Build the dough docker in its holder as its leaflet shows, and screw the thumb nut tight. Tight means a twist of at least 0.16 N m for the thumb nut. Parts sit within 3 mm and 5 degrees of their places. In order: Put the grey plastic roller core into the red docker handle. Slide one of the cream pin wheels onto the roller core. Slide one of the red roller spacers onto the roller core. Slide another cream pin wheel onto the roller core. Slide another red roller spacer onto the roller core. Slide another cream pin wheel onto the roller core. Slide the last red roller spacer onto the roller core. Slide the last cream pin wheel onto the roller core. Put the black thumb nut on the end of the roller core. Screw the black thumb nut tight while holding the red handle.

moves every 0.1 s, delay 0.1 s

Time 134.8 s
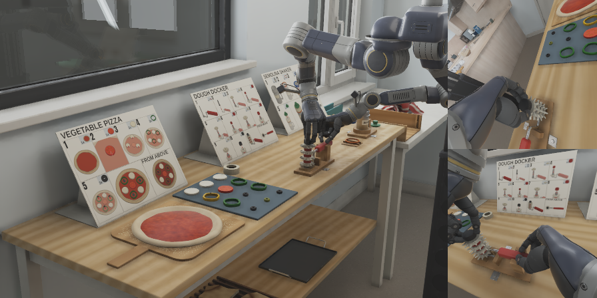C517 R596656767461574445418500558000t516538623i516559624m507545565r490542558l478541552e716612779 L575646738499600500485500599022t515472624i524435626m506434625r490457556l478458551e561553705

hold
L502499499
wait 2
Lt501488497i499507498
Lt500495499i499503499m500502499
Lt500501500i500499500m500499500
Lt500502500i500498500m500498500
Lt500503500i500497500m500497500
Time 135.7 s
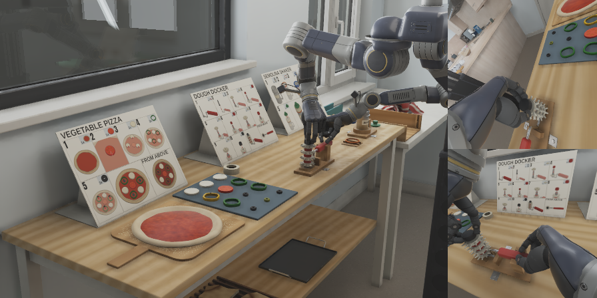C517 R596656767461574446418500558000t516538623i516559624m507545565r490542558l478541552e716612779 L576646738500600500485500599025t516473624i524433626m506433625r490457556l478458551e561553705

Lt500504500i500497500m500496500
Lt500504500i499495500m500496500r500501502l500501503
L500500499t500503500i499497500r500502506
Lr500501505l501502506
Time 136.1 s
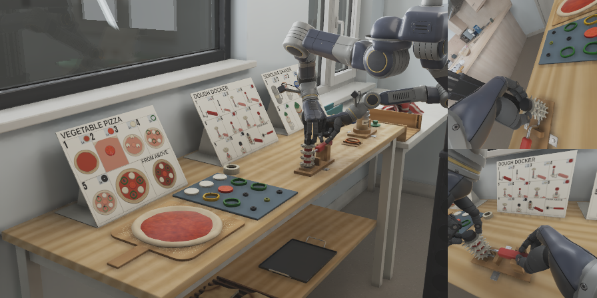C517 R596656767461574445418500558000t516538623i516559624m507545565r490542558l478541552e716612779 L576646738500600500485500599034t515477624i524428626m506428625r490458557l478459552e561553705

Ll501501503
L500500498500498500500t500501500r500500502
L500500498500482500500r500500502l500500502
L500499499501461500500r500500502
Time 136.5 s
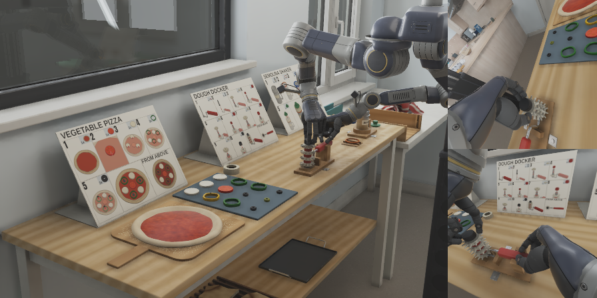C517 R596656767461574445418500558000t516538623i516559624m507545565r490542558l478541552e716612779 L576646738499600500480500598035t515478624i523428626m506428625r490459562l479460556e561553705

L500499499501450500500r500500502
L499500498500448499500r500500502l500500502e479503469
L500500498500448499500
L500499498501447500500r500501501
